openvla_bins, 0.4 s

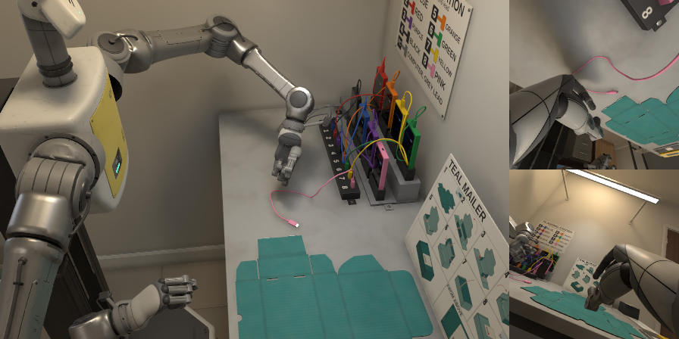R -139 277 1110, 83 6 55, 43 -70 -57, 9, tips 17 33 122, 18 68 124, 7 47 81, -11 44 71. L 86 33 1360, -20 80 -57, 15 -55 -82, 7, tips 17 -34 123, 19 -67 124, 7 -47 80, -11 -43 71. Base. Camera 1025, -4 -76 -65

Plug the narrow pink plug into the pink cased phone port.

128 128 128 128 128 128 22 128 128 128 128 128 128 128 128 128 128 128 128 125 150 130 211 173 133 18 128 128 128 128 128 128 128 128 128 128 128 128 128 128 128
